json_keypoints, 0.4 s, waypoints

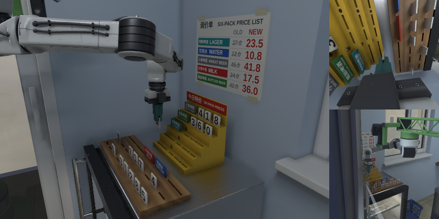R 828 114 160, 0 0 -100, -100 -6 0, 4. Base. Camera 490 -752 492, 37 88 -30, 92 -40 -1
{"arm": {"points": [828.7, 113.5, 280.0, 840.2, 114.5, 160.0, 816.4, 113.0, 160.0]}, "base": [0.0, 0.0, 0.000]}

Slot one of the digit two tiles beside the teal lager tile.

{"arm": {"points": [904.7, 61.0, 301.9, 914.8, 61.8, 181.9, 894.8, 60.6, 181.9]}, "base": [0.1, 0.1, 0.000]}
